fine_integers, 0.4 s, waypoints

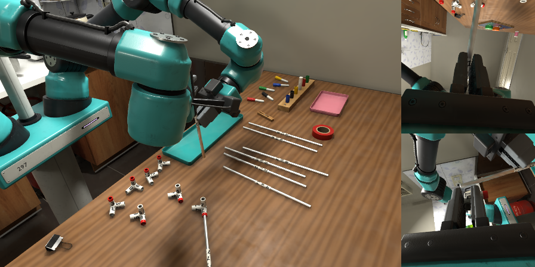R 721 -19 293, -33 92 -20, 12 -17 -98, 12. L 704 54 166, -31 -82 -48, 92 -38 4, 7. Camera 1027 -472 533, -44 70 -55, 87 49 -8
72069,-1897,29298,-17387,-3504,2014,1170,70368,5359,16598,19162,12512,-10905,690

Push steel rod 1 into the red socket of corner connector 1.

71083,678,30461,-15654,-2896,2618,0,69809,5200,12566,18450,12810,-11424,0
